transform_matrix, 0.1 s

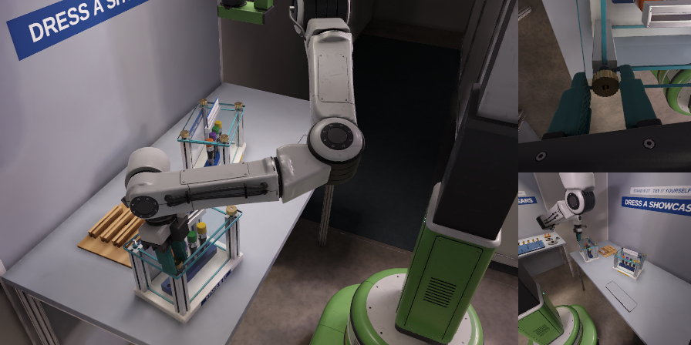R 451 466 189, -12 0 -99, 2 -100 0, 32. Base. Camera 37 965 906, 32 -72 -61, -91 -42 1
matrix: 0.992 0.025 -0.125 0.451 0.024 -1.000 -0.004 0.466 -0.125 0.001 -0.992 0.189; gripper: 0.032
base: 0.000 0.000 0.000

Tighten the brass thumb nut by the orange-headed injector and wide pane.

matrix: 0.999 0.025 -0.029 0.450 0.025 -1.000 0.003 0.466 -0.029 -0.003 -1.000 0.188
